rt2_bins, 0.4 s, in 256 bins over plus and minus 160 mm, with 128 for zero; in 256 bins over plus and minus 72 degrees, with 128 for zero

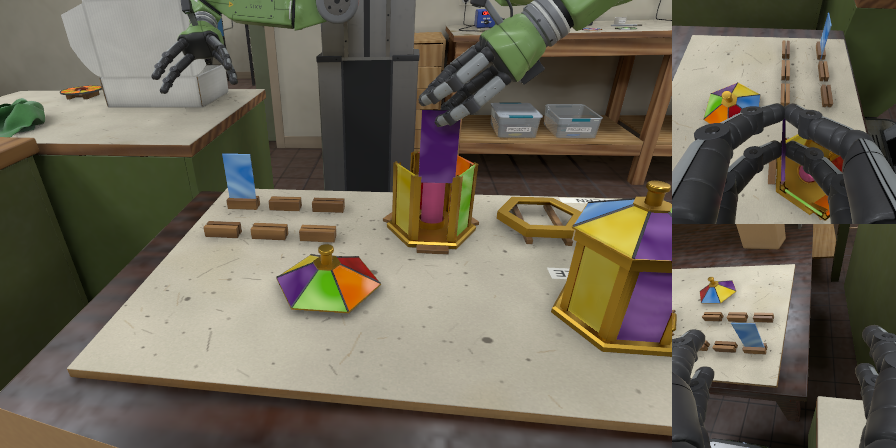R 310 -315 241, 85 17 -50, 15 -99 -9, 126, tips 18 -74 147, 18 74 147, -18 74 147, -18 -74 147. L 557 157 240, 1 -77 -64, -100 -1 0, 0, tips 18 6 146, 18 -7 146, -18 -8 146, -18 8 146. Base. Camera 1193 120 395, -87 -15 -48, -15 99 -4

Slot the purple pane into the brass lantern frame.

0 128 128 128 128 128 128 0 128 128 128 128 128 128 128 128 128 128 128 128 127 128 88 128 128 128 255 128 128 128 128 128 128 128 128 128 128 128 128 128 128 128
